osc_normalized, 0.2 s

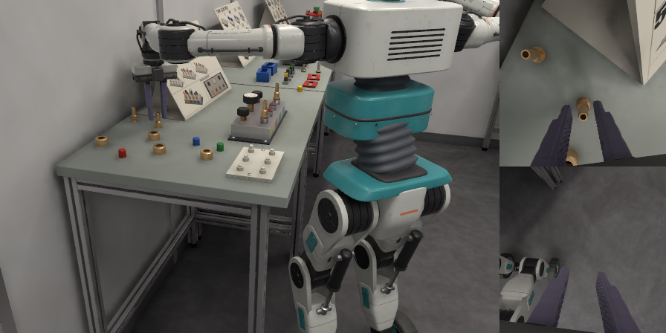R 300 -399 1028, 0 0 -100, -5 -100 0, 40. L 451 526 901, 0 0 -100, 3 -100 0, 32. Base. Camera -928 835 1390, 82 -38 -43, -41 -91 2

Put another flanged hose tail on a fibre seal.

[0.000, 0.000, 0.000, 0.000, 0.000, 0.000, 0.38, -0.003, -0.002, -0.020, 0.011, -0.012, 0.000, 0.50, 0.000, 0.000, 0.000]
